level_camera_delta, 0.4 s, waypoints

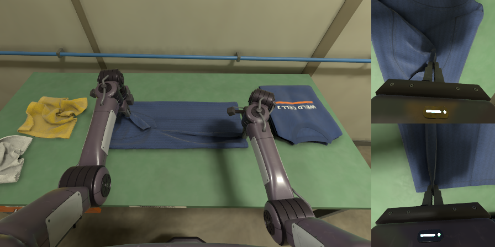R 250 636 433, 0 100 2, 0 -2 100, 4. L -256 608 530, 0 99 12, 0 -12 99, 4. Base. Head 0 52. Camera 1469, 0 79 61, 100 0 0

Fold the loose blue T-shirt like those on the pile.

R500512506498500500501 L500536520497500500502 B500500500
